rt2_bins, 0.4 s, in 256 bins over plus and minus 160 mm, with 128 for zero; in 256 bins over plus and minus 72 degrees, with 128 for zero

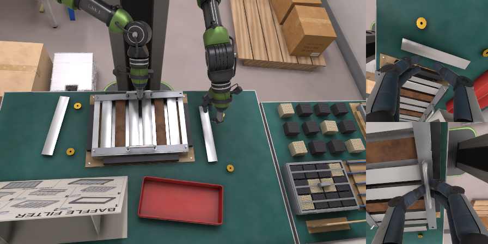R 264 4 67, 0 0 -100, -100 -1 0, 0, tips 0 -5 143, 12 5 145, -12 3 145. L 369 254 94, 0 0 -100, 96 27 0, 23, tips 0 20 146, 12 -20 147, -12 -20 147. Base. Camera 787 3 877, -44 16 -88, 9 99 14

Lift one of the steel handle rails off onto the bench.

0 128 128 130 128 128 128 255 128 128 128 128 128 128 128 128 128 128 127 139 128 128 128 208 128 128 128 128 128 128 128 128 128 128 128 128
